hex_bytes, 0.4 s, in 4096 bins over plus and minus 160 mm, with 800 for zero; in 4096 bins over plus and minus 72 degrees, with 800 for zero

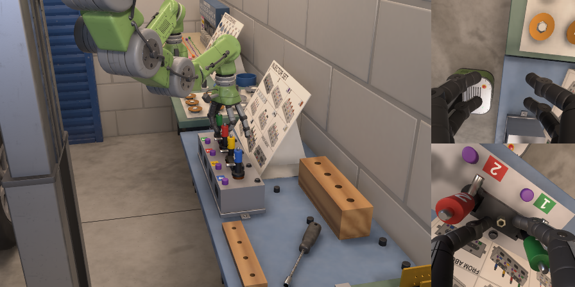R 21 554 1356, 0 100 0, -71 0 70, 24, tips 18 -20 146, 18 20 147, -18 73 147, -18 -74 147. L -153 484 1638, 0 100 0, 96 0 27, 55, tips 18 36 147, 18 -36 146, -18 -36 147, -18 37 146. Base. Camera 682, -1 41 91, 100 2 0

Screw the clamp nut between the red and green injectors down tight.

8308787287FD80344ED0A8008008008008008008008008008008008008008008008008008008FF800800800800800800800800800800800800800800800
